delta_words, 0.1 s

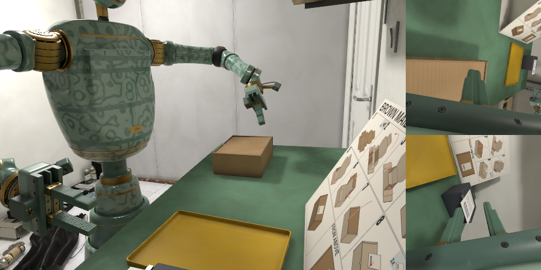R -197 216 402, 91 19 -37, 18 -98 -8, 36. L 194 191 967, 5 72 -69, -42 -62 -67, 0. Base. Camera 349, -1 23 97, 100 6 0

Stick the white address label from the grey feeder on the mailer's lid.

R left 17 down 2 near 42 tipnear 3 tipright 4 L right 0 B500500500
